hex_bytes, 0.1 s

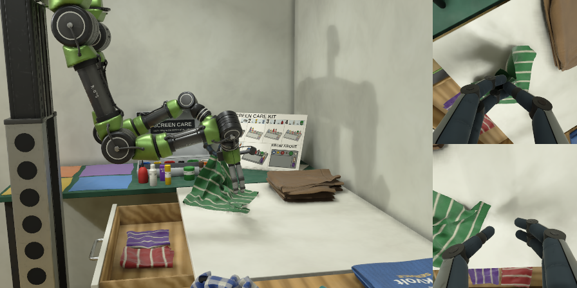R 61 412 1537, 16 98 6, 14 3 -99, 34, tips 0 -26 146, 12 25 147, -12 25 146. L -8 354 1840, 21 98 -6, 88 -22 -41, 0, tips 0 6 144, 12 -6 147, -12 3 144. Base. Camera 1326, 0 17 99, 100 2 0

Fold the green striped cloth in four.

800800800800800800BA78008008008008008008008008007C585C7C57DB80082BFEC800800800800800800800800800800800800
